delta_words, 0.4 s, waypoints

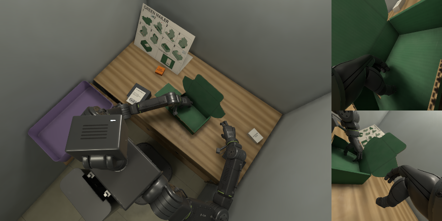R 334 1062 237, -1 94 35, -2 -35 94, 50, tips 13 8 104, 20 70 105, 5 71 105, -8 34 56, -18 33 50. L 135 1188 421, 0 100 4, -97 0 -23, 43, tips 13 -12 104, 19 -65 105, 5 -71 105, -9 -34 55, -18 -32 50. Base. Camera 1223, 1 95 32, 100 -1 0

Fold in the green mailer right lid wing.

R right 18 up 1 away 20 cw 2 open 1t500500500i500500500m500501500r500500500l500500500 L left 3 down 16 tipaway 0 open 11t504506501i501489500m501500500r500500500l500500500 B500500500
